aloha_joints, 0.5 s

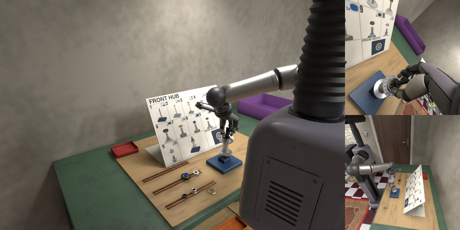R joints 134 71 33 119 -110 -99 138, 395 -358 154, -1 1 -100, -9 -100 -1, 26, tips 13 20 104, 20 59 106, 5 58 105, -8 34 55. Torso joints 842. Base. Camera -15 343 549, 67 -65 -37, -70 -72 -1
[2.347, 1.239, 0.576, 2.080, -1.915, -1.727, 2.407, 0.32, 0.013, 0.020, 0.104, 0.020, 0.059, 0.106, 0.005, 0.058, 0.105, -0.008, 0.034, 0.055, 0.842, 0.000, 0.000, 0.000]

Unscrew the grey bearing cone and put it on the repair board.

[2.253, 1.105, 0.630, 1.907, -1.649, -1.779, 2.724, 0.32, 0.013, 0.020, 0.104, 0.020, 0.059, 0.106, 0.005, 0.058, 0.105, -0.008, 0.034, 0.056, 0.842, 0.000, 0.000, 0.001]
